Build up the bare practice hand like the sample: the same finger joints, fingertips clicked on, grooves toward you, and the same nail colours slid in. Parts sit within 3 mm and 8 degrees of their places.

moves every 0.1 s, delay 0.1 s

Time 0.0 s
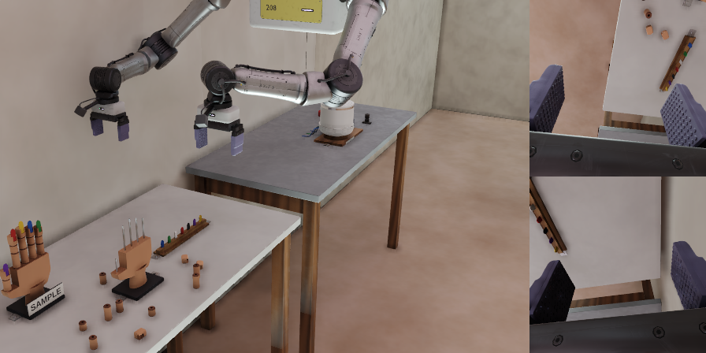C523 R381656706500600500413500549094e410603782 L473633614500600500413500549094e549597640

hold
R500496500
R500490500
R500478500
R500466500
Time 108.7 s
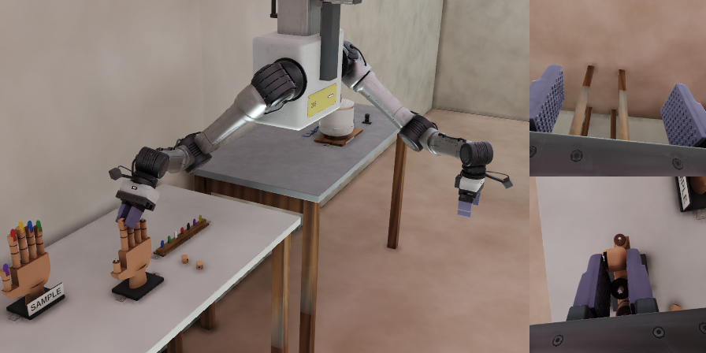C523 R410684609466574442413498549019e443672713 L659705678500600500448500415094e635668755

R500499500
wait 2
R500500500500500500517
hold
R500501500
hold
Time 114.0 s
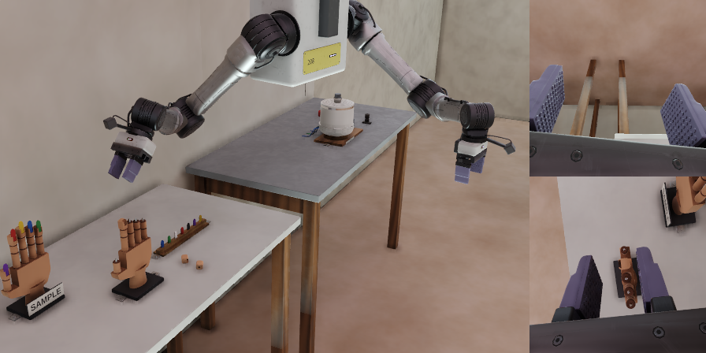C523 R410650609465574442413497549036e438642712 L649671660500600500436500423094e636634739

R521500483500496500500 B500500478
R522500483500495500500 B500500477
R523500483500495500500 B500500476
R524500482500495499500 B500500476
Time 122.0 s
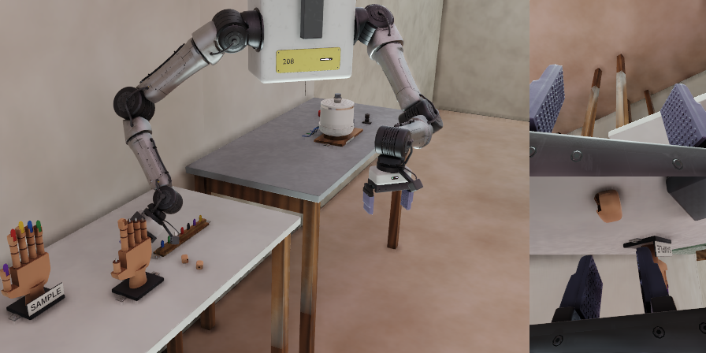C523 R401721642436567462551500414036e402633710 L580671606500600500404500474094e616634679

R499503501500500500500
hold
hold
R501504500
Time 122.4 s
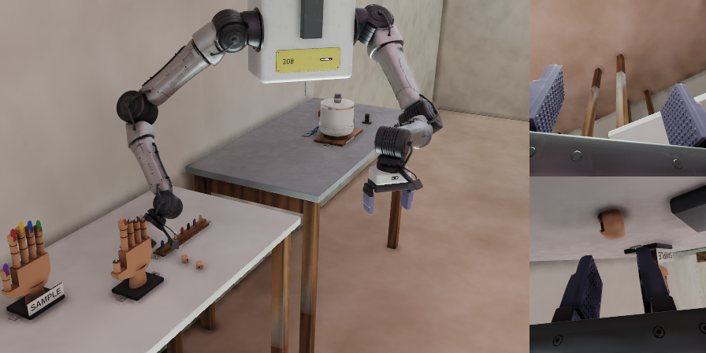C523 R401724642436567462551500414036e403635710 L580671606500600500404500474094e616634679

R500509500
R501514500
R500515499500500500464
R500513500
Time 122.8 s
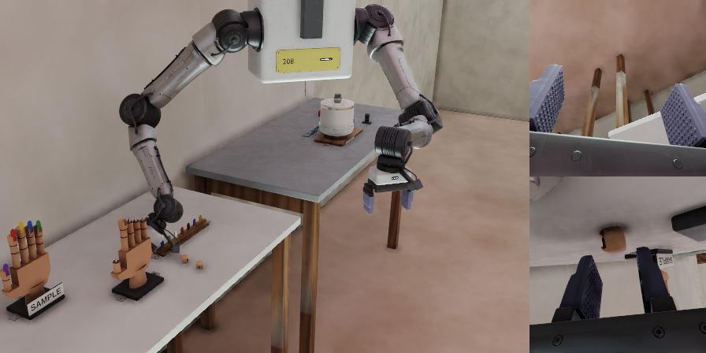C523 R401729642436567462551500414036e406638710 L580671606500600500404500474094e616634679

R501509500
R501505500
R500502500
hold
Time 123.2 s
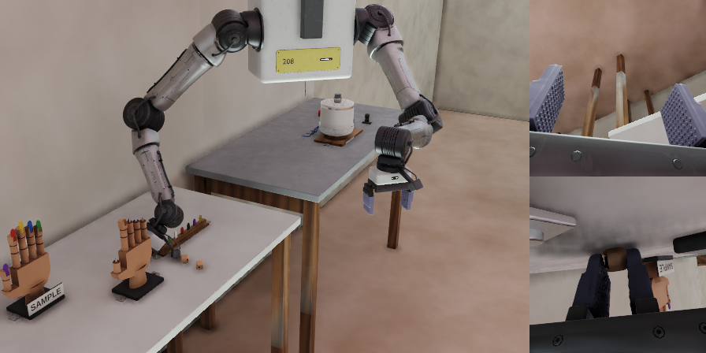C523 R401731642436567462551500414019e408640709 L580671606500600500404500474094e616634679

hold
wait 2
R500493500
R500483500
R499468500
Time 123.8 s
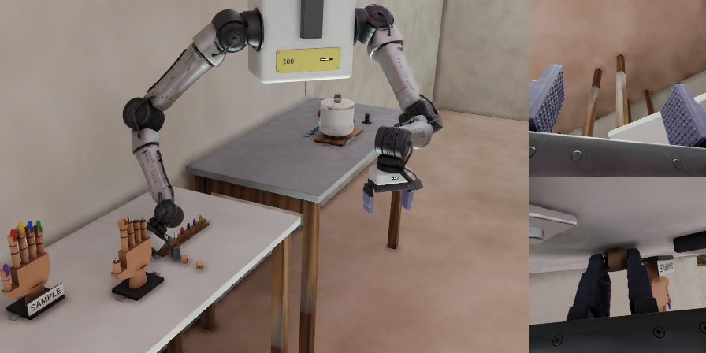C523 R402731642436567462551500414019e407639709 L580671606500600500404500474094e616634679

R499456499
R499448499
R500446499500502500500
R500454499502508496500
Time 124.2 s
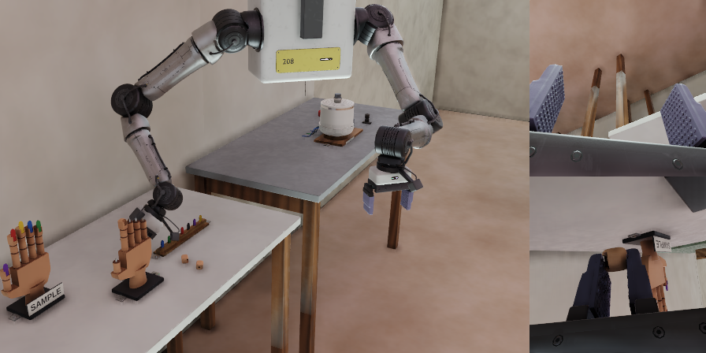C523 R401714642436567462551500414019e398627709 L580671606500600500404500474094e616634679

R501465499504515492500
R502475500506522488500
R503482501506526486500e498494495
R503486500505527484500e499498499
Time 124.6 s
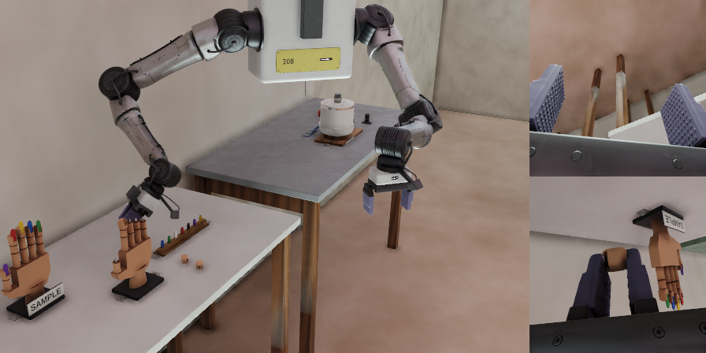C523 R402698642438575477534500406019e391616706 L580671606500600500404500474094e616634679

R504487500503527483500e500500501
R504488499501527483500
R504489499500527483500
R505489498499527483500
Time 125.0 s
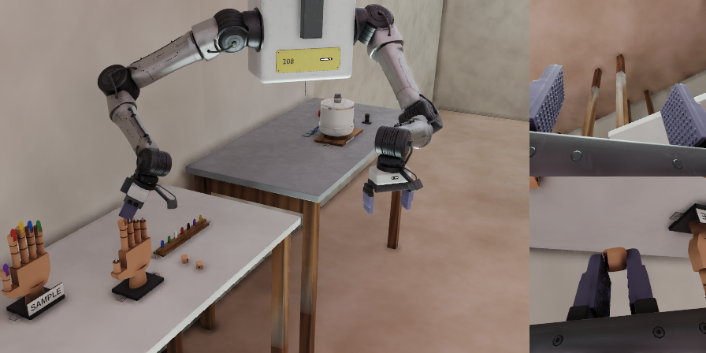C523 R404692642456590503491499400019e391615707 L580671606500600500404500474094e616634679

R505489497497527484500
R506490495495527485500
R506490494493527485500
R506490493492527485500
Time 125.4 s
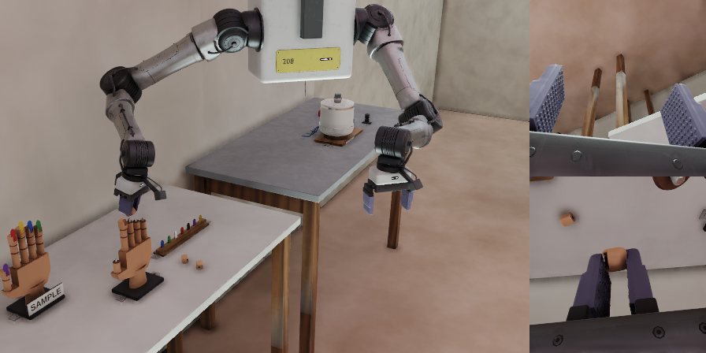C523 R406688640481598509453499412019e393619712 L580671606500600500404500474094e616634679

R505491493490526486500
R505491491489526488500
R506491490488527489500e515524520
R506492489487527490500
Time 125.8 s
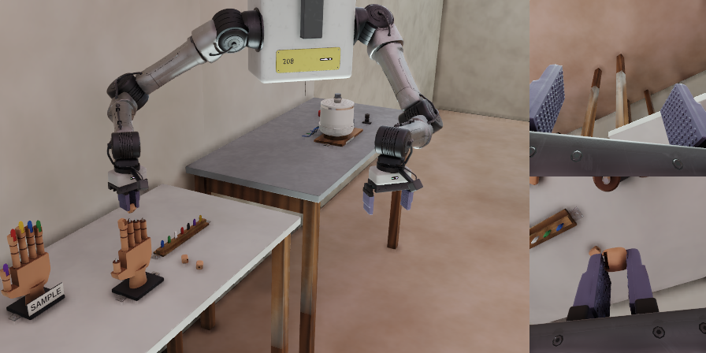C523 R408683637501600497423499436019e398627719 L580671606500600500404500474094e616634679

R505492489486527491500
R505492488485527493500
R504492486484527494500
R504493486483526496500
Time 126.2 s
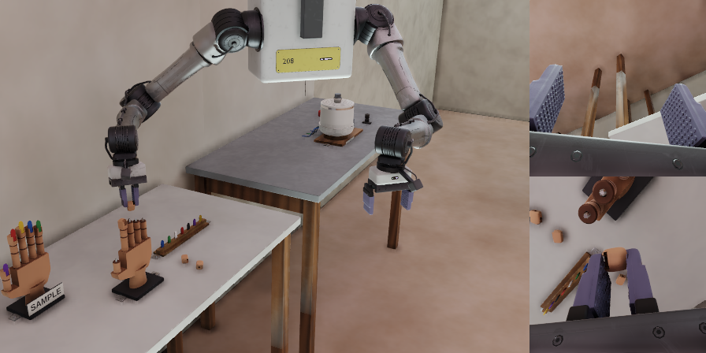C523 R409680632506597477406498466019e404635724 L580671606500600500404500474094e616634679

R504493486483526498500
R504493485483527499500
R504493484483527500500
R503493484484527502500
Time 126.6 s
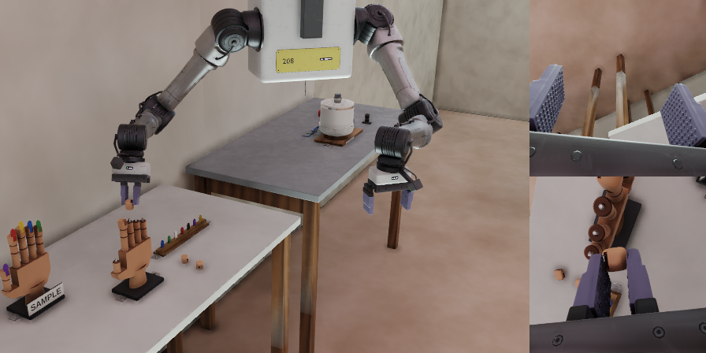C523 R411677625493587451400498510019e419649729 L580671606500600500404500474094e616634679

R503493483485526504500
R505495481487523505500
R506498481489518504500
R505504485494510503500
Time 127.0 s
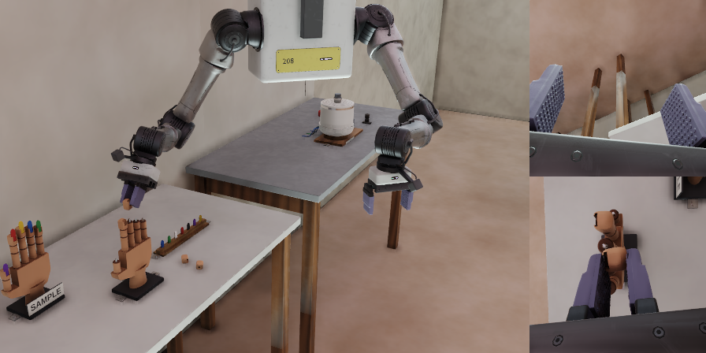C523 R412674618469575442410497544019e435659723 L580671606500600500404500474094e616634679

R503509491
R501507496
hold
R500501500
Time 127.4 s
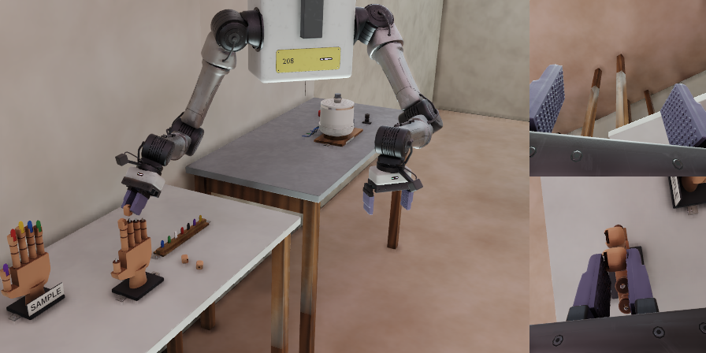C523 R413677614464572441413497549019e437661721 L580671606500600500404500474094e616634679

hold
hold
R500502500
R500505501
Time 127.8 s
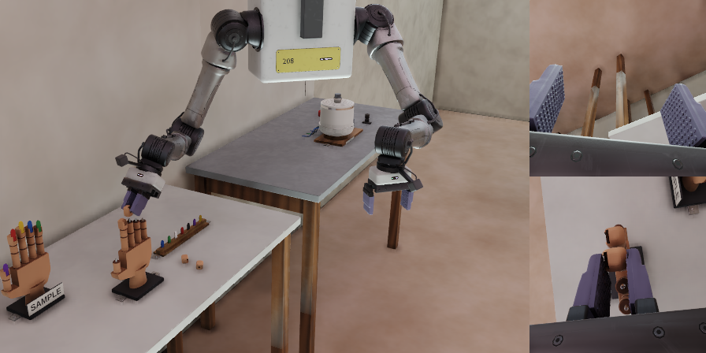C523 R413677614464572441413497549019e437661721 L580671606500600500404500474094e616634679

R500507501
R500506501
R501504501
hold
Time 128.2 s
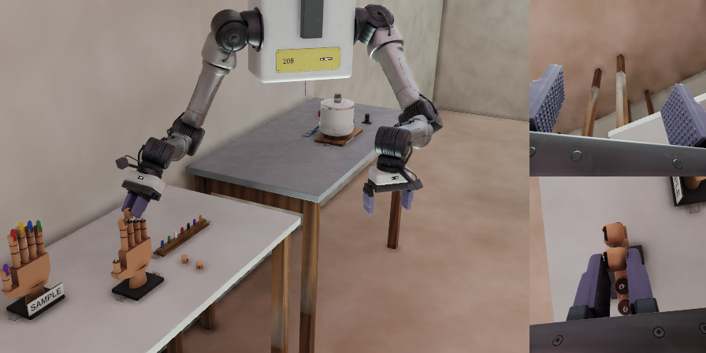C523 R413679615464572441413497549019e438661722 L580671606500600500404500474094e616634679

R500502499500500499500
R499502497
R499505498
R500509500
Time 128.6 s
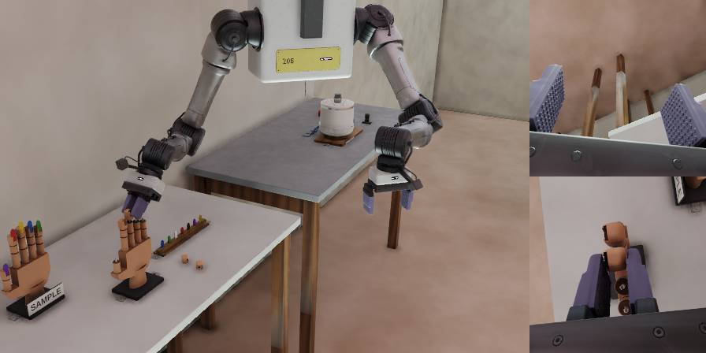C523 R413680615465573441413497549019e438661722 L580671606500600500404500474094e616634679

R500513501
R500515500
R500512500
R500511500
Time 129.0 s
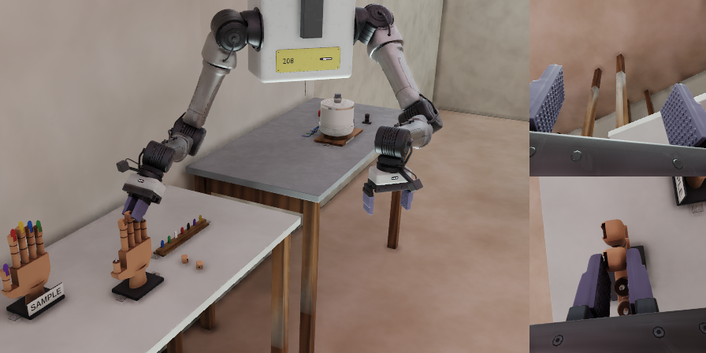C523 R413681615464571440413498549019e439661723 L580671606500600500404500474094e616634679

R500509500
R500506500
R500503500
R500500500
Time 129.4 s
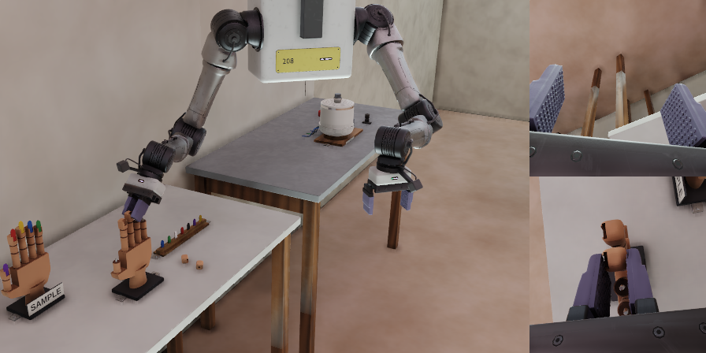C523 R413681615465572440413497549019e439661722 L580671606500600500404500474094e616634679

hold
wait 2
R500500500500500500517
R500501500
hold
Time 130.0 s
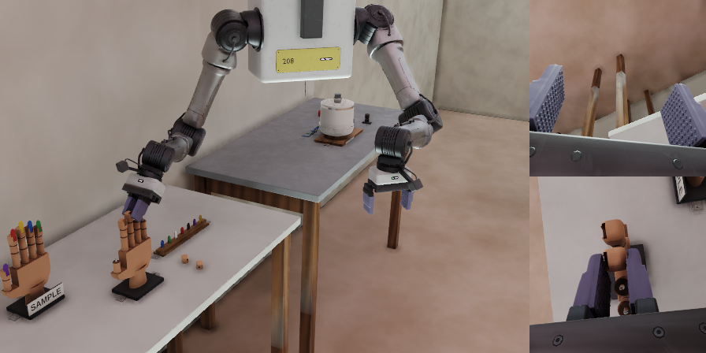C523 R413681615465573441413497549019e439661722 L580671606500600500404500474094e616634679

hold
hold
hold
hold
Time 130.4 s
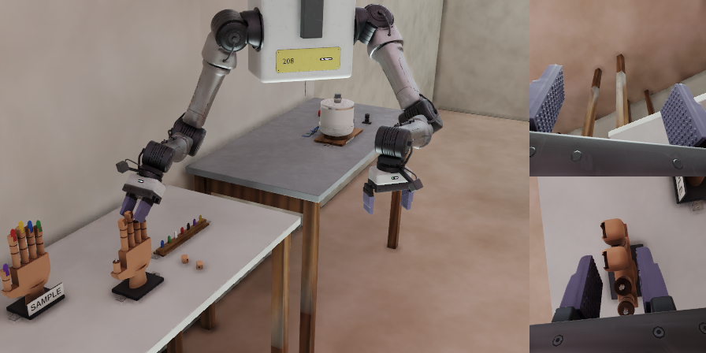C523 R413682615465573441413497549036e439661722 L580671606500600500404500474094e616634679

hold
R500493501
R503486504501500500500
R510487512506497497500
R517494521513493494500
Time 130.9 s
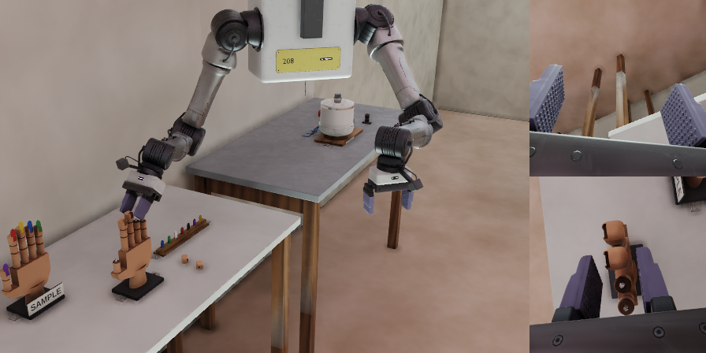C523 R413679615465573441413497549036e438661722 L580671606500600500404500474094e616634679

R522506529520490492500
R525517532525488491500
R525523532528486491500
R523524531529486491500
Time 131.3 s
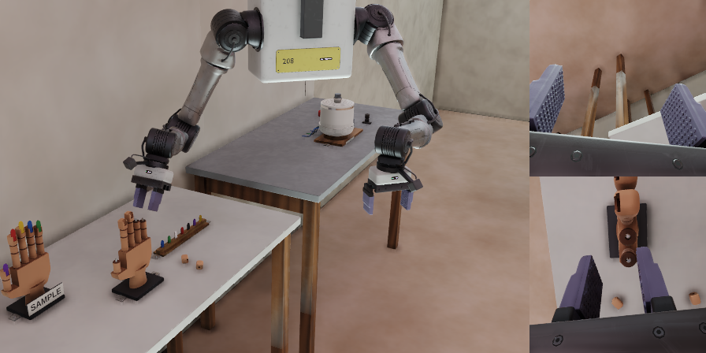C523 R424681627483591461406497534036e432658724 L580671606500600500404500474094e616634679

R520524529529486493500
R519524528530486495500
R518525526530486496500e487493479
R516526524530487497500e477486474
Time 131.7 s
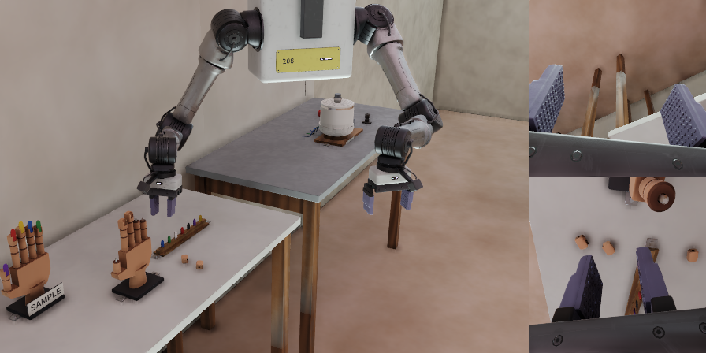C523 R432690637497600494401498516036e428656720 L580671606500600500404500474094e616634679

R513528523530487499500e473480468
R511530522530486501500e478480462
R511535521530486503500e489484457
R509539518528488504500e501490455
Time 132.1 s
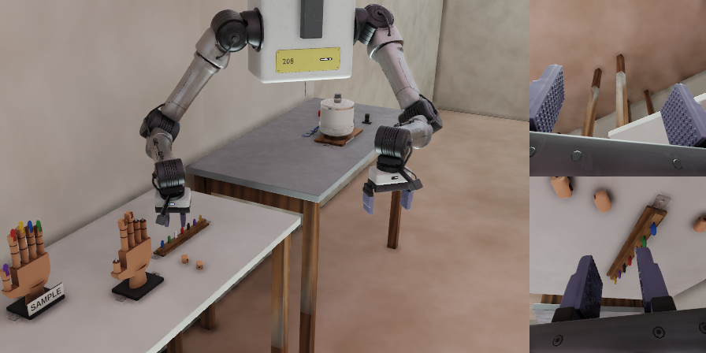C523 R439704647497591541400500494036e418648704 L580671606500600500404500474094e616634679

R506541513521491503500e508494460
R504541509513494502500e514500470
R502534505506497501500
R502523502
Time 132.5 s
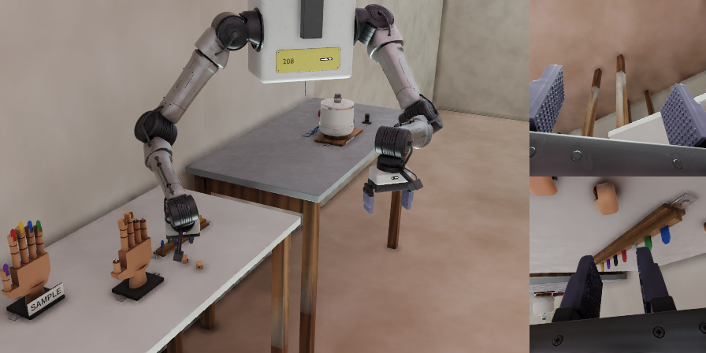C523 R441720652488577563402500482036e422648690 L580671606500600500404500474094e616634679

R501511501
hold
hold
R500500500
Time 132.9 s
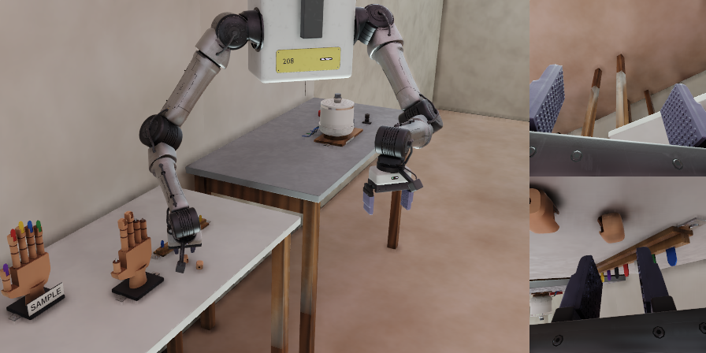C523 R442724653488577563402500482036e423649690 L580671606500600500404500474094e616634679

R500501500
R500504500
R500508500500499501500
R500513500
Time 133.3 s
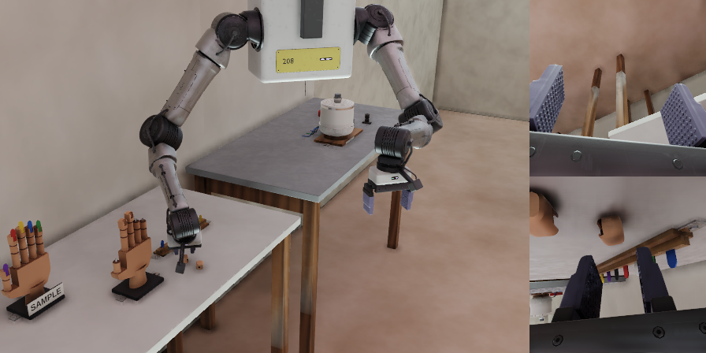C523 R442726653488576563402500481036e424649690 L580671606500600500404500474094e616634679

R500516500500499500464
R500514500
R500509500
R500504500
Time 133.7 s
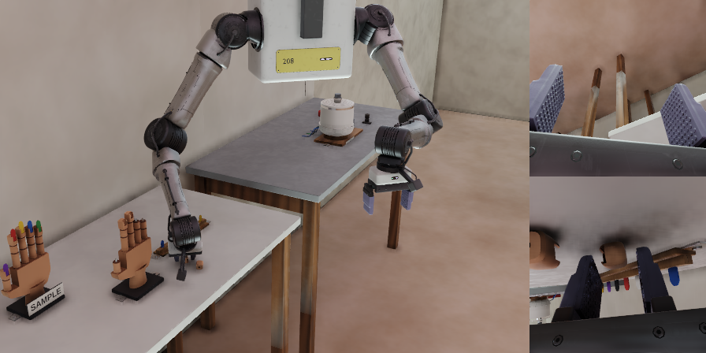C523 R442731653487576563402500480036e427651688 L580671606500600500404500474094e616634679

hold
hold
hold
hold
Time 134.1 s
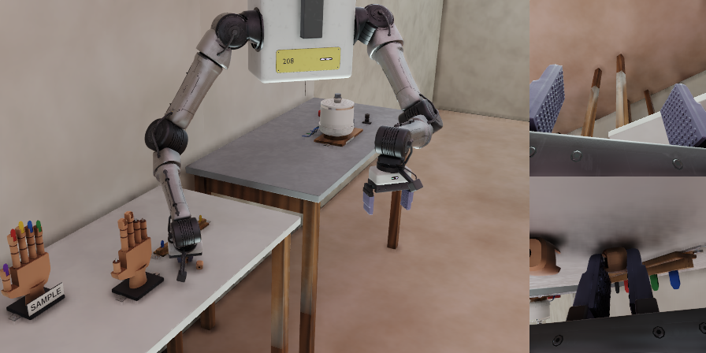C523 R442732653487576563402500480019e428651688 L580671606500600500404500474094e616634679

hold
R500493500
R500485500
R499471499498501500500
R499461497495502499500
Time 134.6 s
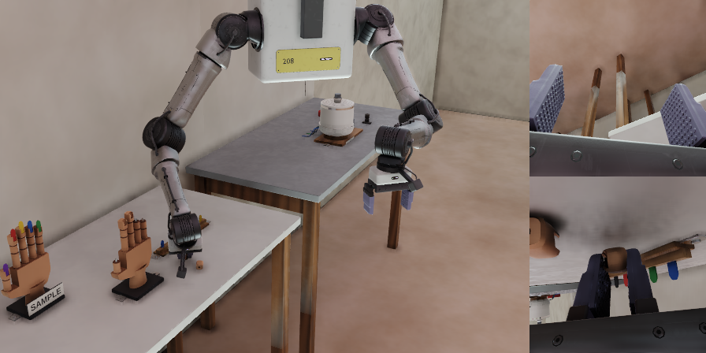C523 R442728653487577563402500480019e426650689 L580671606500600500404500474094e616634679

R497458495487506497500
R497460492480510496500
R496463490475512496500
R496466488472513496500
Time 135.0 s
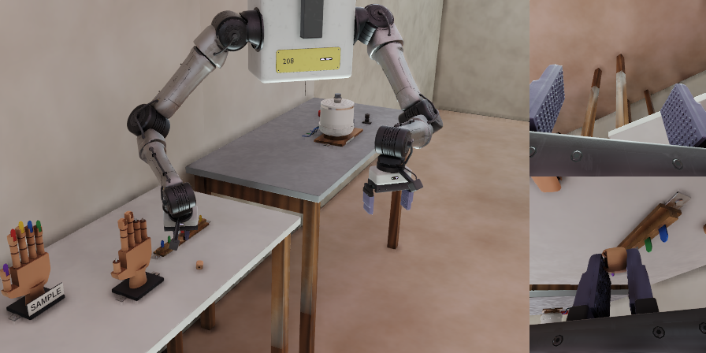C523 R440709650495591541400499492019e410640701 L580671606500600500404500474094e616634679

R495469486471513497500
R493471485472512499500
R491473483472512500500
R489475482472513502500
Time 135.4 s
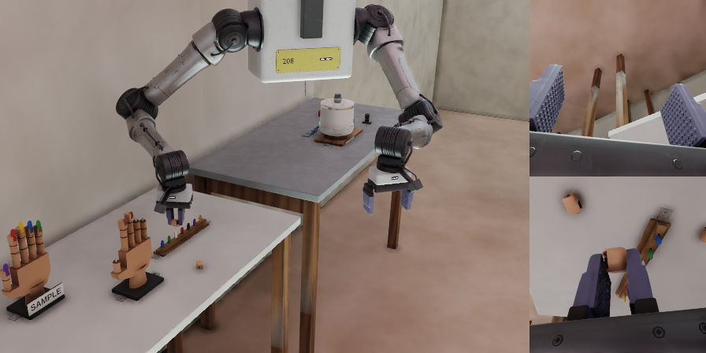C523 R437697643499600502401499511019e401633714 L580671606500600500404500474094e616634679

R487476481472513503500
R485477479472512504500e504506531
R482479476472512506500
R480480474472513508500
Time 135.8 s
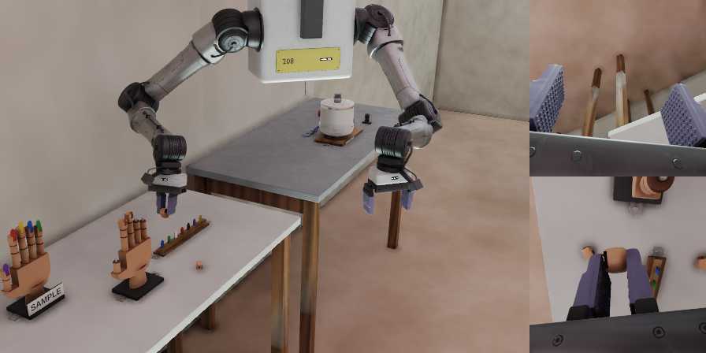C523 R430687635488593464404499529019e403634726 L580671606500600500404500474094e616634679

R478480472473513509500
R477481471475512509500
R477484473479510509500
R480490477484508507500
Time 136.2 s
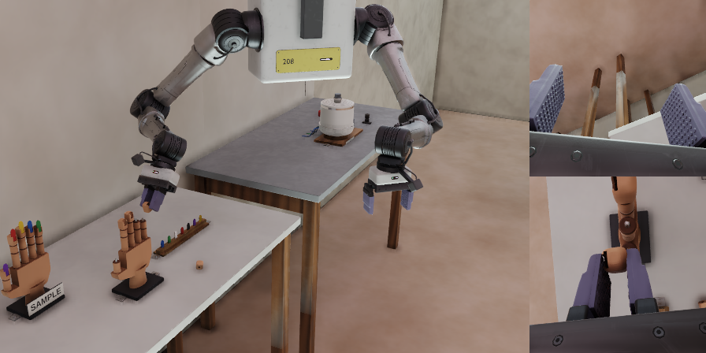C523 R420679624468573439411498545019e411642731 L580671606500600500404500474094e616634679

R486499483491504504500
R491507490496502502500
R496507495
R499504499500500500500
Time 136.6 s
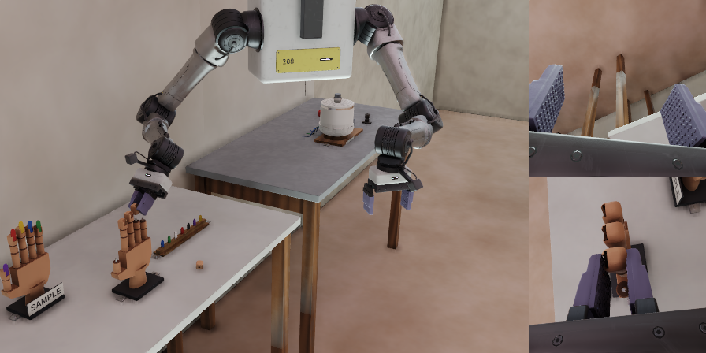C523 R416680620462566435413499549019e414645729 L580671606500600500404500474094e616634679

hold
hold
R500502500
R501505500501500500500
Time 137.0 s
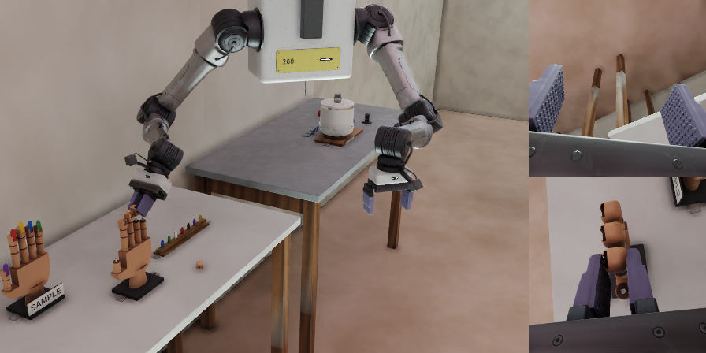C523 R416680620462566435413499549019e414645729 L580671606500600500404500474094e616634679

R501506500
R501506501
hold
R501502501
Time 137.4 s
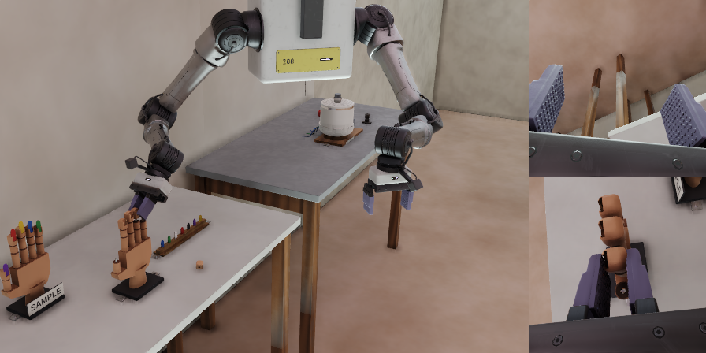C523 R416682620462566435413498549019e415646729 L580671606500600500404500474094e616634679

R500501499
R499502498
R499505499
R500509501
